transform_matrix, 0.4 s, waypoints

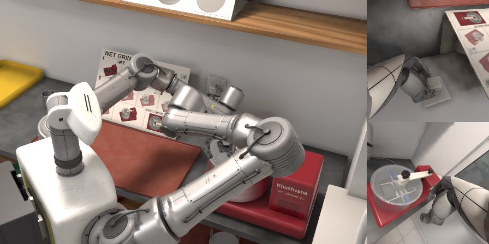R 506 -18 293, -1 0 -100, 89 -45 -1, 27, tips 14 20 134, 16 80 135, 7 47 80, -11 44 71. L 811 411 178, 43 90 1, -3 1 100, 20, tips 14 -25 134, 17 -74 135, 7 -48 68, -11 -47 60. Base. Camera -170 -860 1197, 44 68 -59, 84 -54 1
right matrix: 0.452 0.892 -0.007 0.506 0.892 -0.452 0.000 -0.018 -0.003 -0.006 -1.000 0.293; gripper: 0.027; thumb: 0.014 0.020 0.134; index: 0.016 0.080 0.135; middle: 0.007 0.047 0.080; ring: -0.011 0.044 0.071
left matrix: -0.902 -0.028 0.432 0.811 0.432 0.006 0.902 0.411 -0.028 1.000 0.007 0.178; gripper: 0.020; thumb: 0.014 -0.025 0.134; index: 0.017 -0.074 0.135; middle: 0.007 -0.048 0.068; ring: -0.011 -0.047 0.060
base: 0.000 0.000 0.000

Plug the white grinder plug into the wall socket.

right matrix: 0.464 0.886 -0.006 0.506 0.886 -0.464 -0.002 -0.018 -0.005 -0.004 -1.000 0.293; gripper: 0.028; index: 0.017 0.081 0.135; middle: 0.007 0.047 0.079
left matrix: -0.901 -0.028 0.433 0.815 0.433 0.005 0.902 0.413 -0.027 1.000 0.008 0.178; gripper: 0.006; thumb: 0.018 -0.065 0.117; index: 0.023 -0.032 0.116; middle: 0.007 -0.048 0.067
